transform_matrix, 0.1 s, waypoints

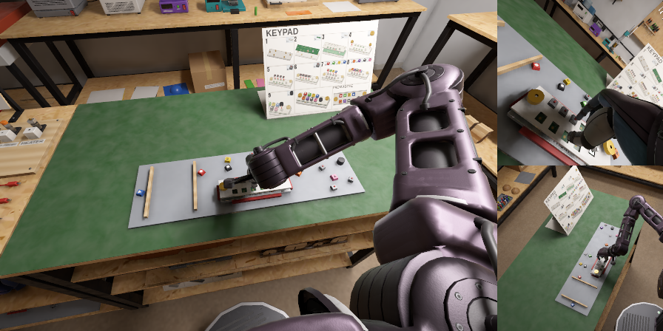R 428 -179 57, 1 0 -100, 96 -27 1, 12, tips 12 22 105, 13 57 106, 5 37 62, -8 34 55, -17 32 50. Base. Head -24 52. Camera 119 -32 552, 57 -25 -78, -40 -92 0
matrix: 0.274 0.962 0.008 0.428 0.962 -0.274 0.002 -0.179 0.004 0.007 -1.000 0.057; gripper: 0.012; thumb: 0.012 0.022 0.105; index: 0.013 0.057 0.106; middle: 0.005 0.037 0.062; ring: -0.008 0.034 0.055; little: -0.017 0.032 0.050
base: 0.000 0.000 0.000
head: -0.412 0.900

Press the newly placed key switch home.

matrix: 0.275 0.962 -0.001 0.427 0.962 -0.275 0.002 -0.201 0.002 -0.002 -1.000 0.065; gripper: 0.015; index: 0.012 0.058 0.106; ring: -0.008 0.033 0.054; little: -0.017 0.032 0.051
base: 0.000 0.000 -0.001
head: -0.410 0.901
